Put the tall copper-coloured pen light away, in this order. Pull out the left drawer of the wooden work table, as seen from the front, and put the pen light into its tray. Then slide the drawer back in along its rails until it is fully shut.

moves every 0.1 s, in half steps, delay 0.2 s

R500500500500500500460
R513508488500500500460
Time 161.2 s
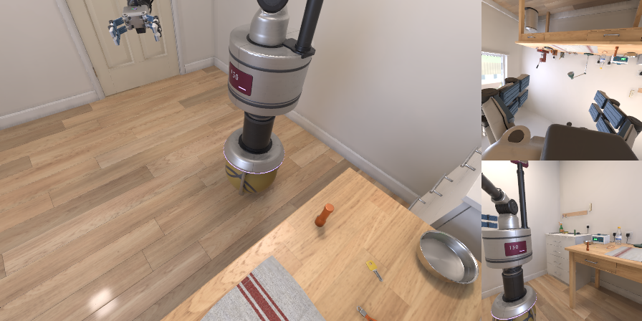C547 R424579461519514403598490518120e461505514

R533520467502500499460
R555536443504500495460
R572546428507500490460
R583554417513500483460
R587554415518502480500
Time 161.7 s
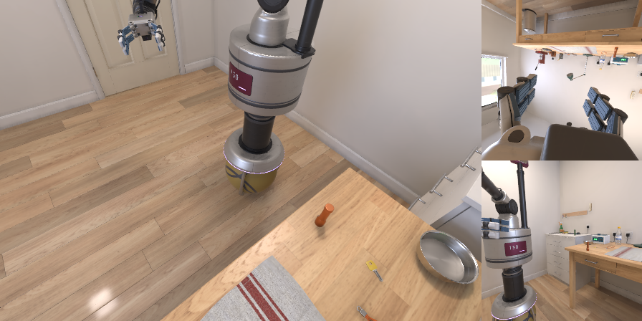C547 R432584453519515403598487517096e461504510

R587556415521502475500
R585554419523502471500
R586554418524500468500
R588554417524500468500
R585556416525502470500
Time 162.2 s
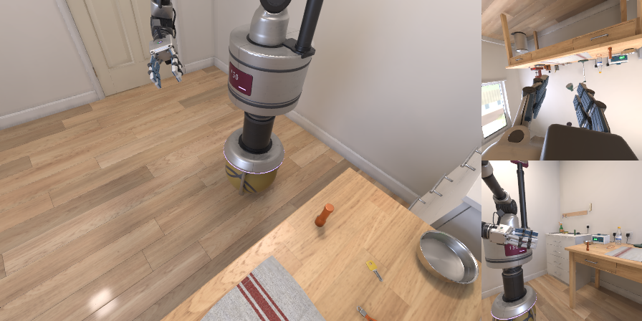C547 R454598431522527406593464512060e461502495

R585556416525502470500
R583554417525502470500
R585556416525502467500
R585554416524502468500
R587556415524502468500
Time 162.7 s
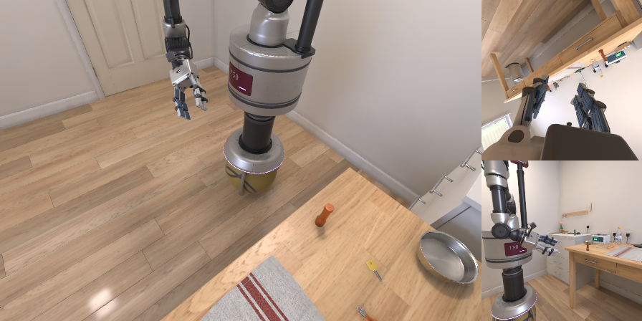C547 R476612410530539413579439500060e464505471

R584554415525502470500
R585554413524502468500
R587554415524502468500
R585554413524504468500
R584554415523504471500
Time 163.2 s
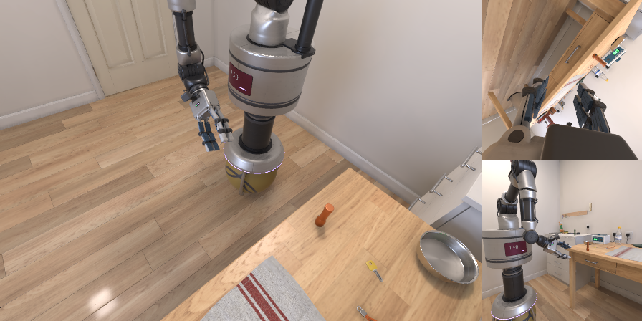C547 R499627389541547422559421483060e475513445

R585554413523502471500
R585554413520502473500
R583554413516502478500
R584556412511502485500
R581556411507502490500
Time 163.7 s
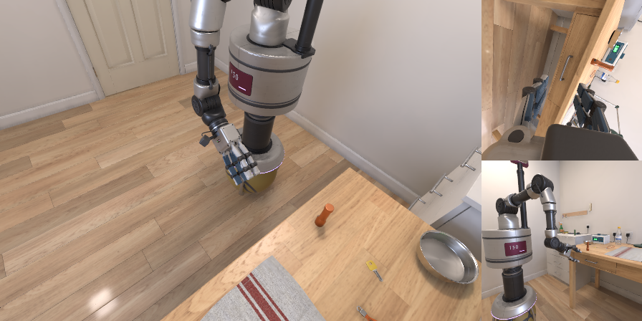C547 R521641367552550431538414466060e492526425

R571550421
R553540437
R533526457
R515512477
R503502490
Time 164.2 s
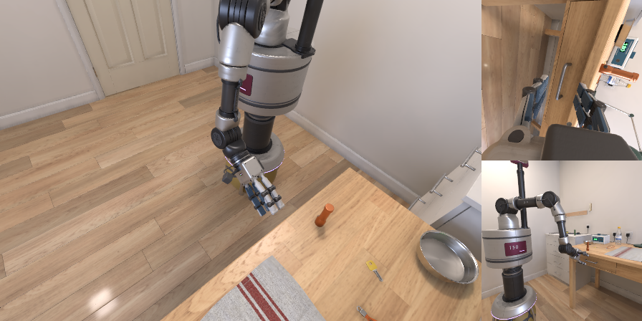C547 R539654349555551434532414461060e510542414

hold
hold
R503510480500500500474
R507522465
R517530455
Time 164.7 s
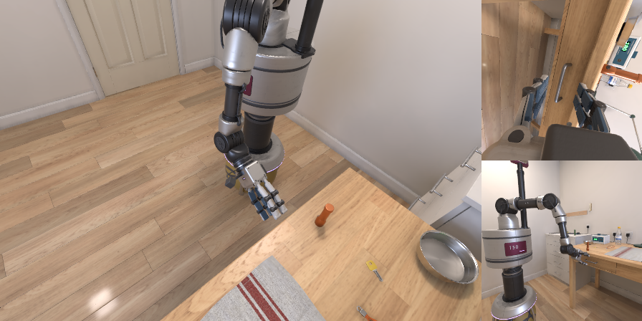C547 R540655347555550433532414461060e512544413

R523530456
R523524464
R520520473
hold
R505504496
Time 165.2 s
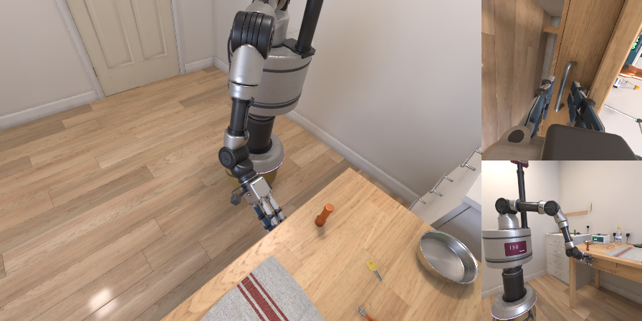C547 R545662336555550434532414461034e517554412

R499498498
R499500498499500498466
hold
R500500500
hold
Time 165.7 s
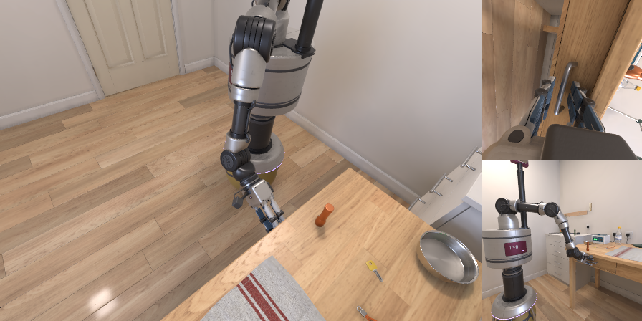C547 R546663335555550433532413462031e518556412

hold
hold
hold
hold
hold
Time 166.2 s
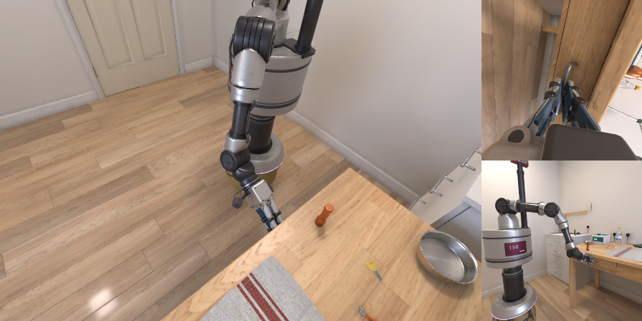C547 R546663335555550433532413462009e518556412

hold
R494498509
R482498523
R462498547
R440498573
R429500586
R424500592
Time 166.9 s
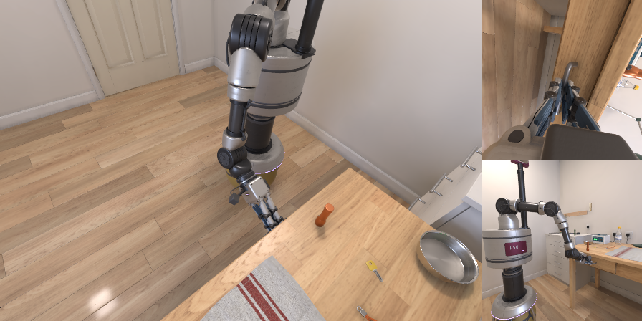C547 R542663340555549433532413462009e516555412

R420498595
R420498595
R422498594
R420498595
R420498595
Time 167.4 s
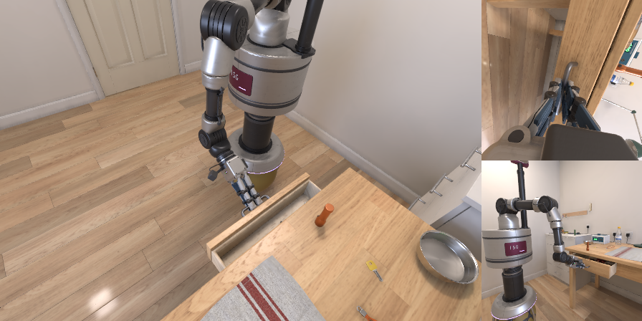C547 R525663361556549433532413462009e499551418

R419498596
R419498593
R423498588
R434498575
R446498562
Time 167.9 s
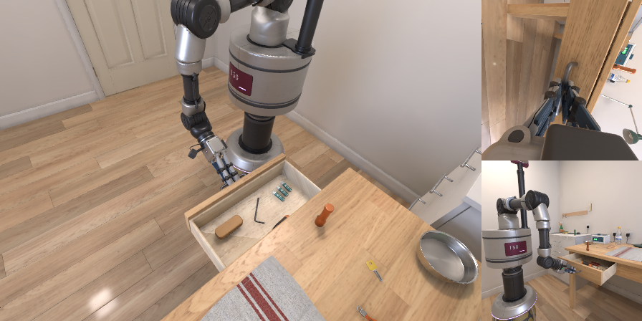C547 R507663383556549433532413462009e479550431

R464498539501502502524
R483500517
R498500504
R506502498
hold
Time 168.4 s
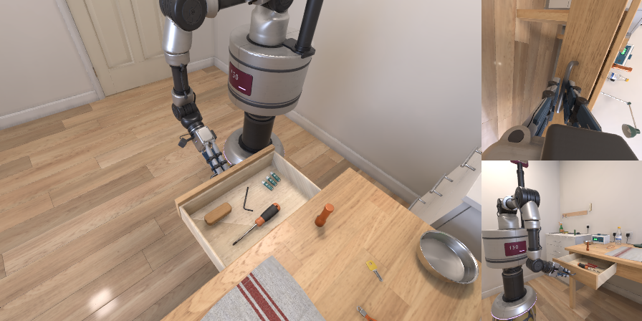C547 R498662393556550433532413462018e469549441

hold
hold
hold
R485482521
R471460538500500500521
R470422537495496504500
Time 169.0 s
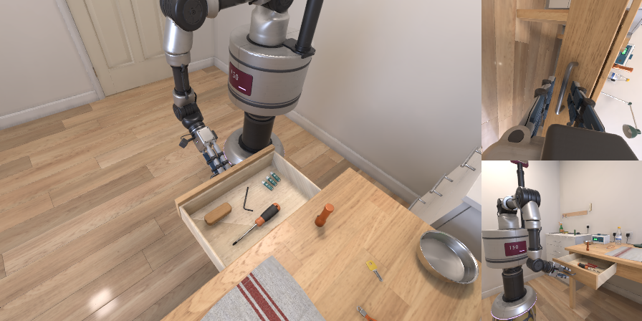C547 R499663393555550433532413462034e470549441

R487394517487490509500
R515380487472478523500
R542388462457466533500
R563412437447456539500
R578434421442452542500
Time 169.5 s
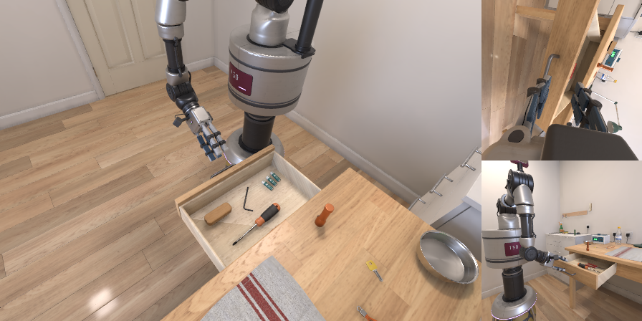C547 R495642398556548432541413472054e467530447

R590456413440452543500
R594468408438454545500
R594478408437454543500
R594482408440454543500
R592484409442454542500
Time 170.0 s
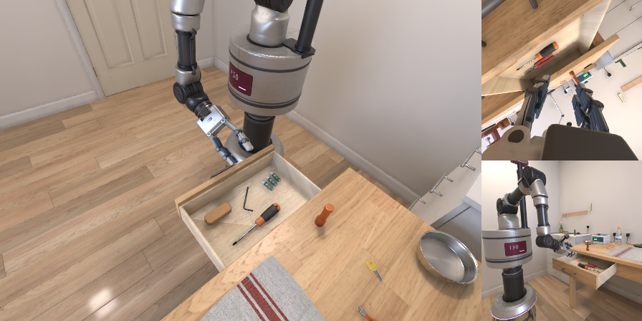C547 R515627379567538436569436534055e483522433

R595486406442456542500
R598492407451464535500
R596496411466476525500
R583502427482488513500
R563510447
